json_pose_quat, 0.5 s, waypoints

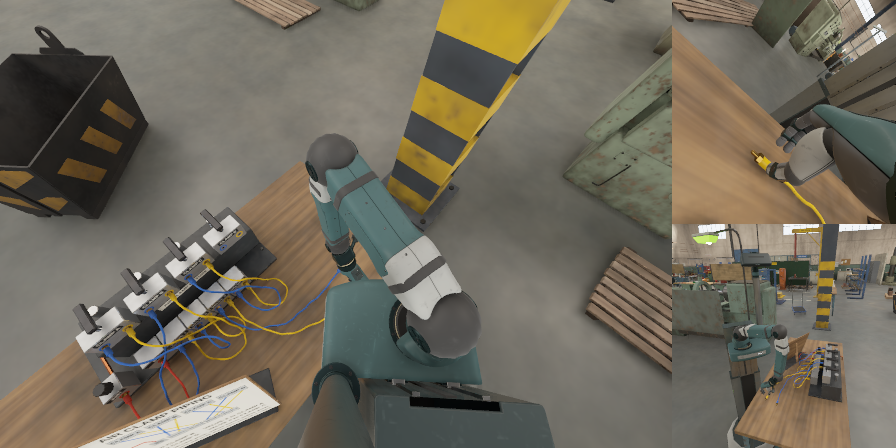R 222 111 879, -8 7 -99, -71 -70 1, 28, tips 15 25 124, 21 68 125, 4 68 125. Base. Head 3 63. Camera 3 177 1811, 45 2 -89, 5 -100 0
{"arm": {"position": [0.222, 0.111, 0.879], "rotation": [0.016, -0.921, 0.385, 0.050], "gripper": 0.028, "thumb": [0.015, 0.025, 0.124], "index": [0.021, 0.068, 0.125], "middle": [0.004, 0.068, 0.125]}, "base": [0.000, 0.000, 0.000], "head": [0.051, 1.100]}

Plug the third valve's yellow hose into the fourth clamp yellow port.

{"arm": {"position": [0.211, 0.123, 0.833], "rotation": [0.013, -0.935, 0.350, 0.049], "gripper": 0.026, "thumb": [0.015, 0.026, 0.124], "index": [0.021, 0.067, 0.125]}}
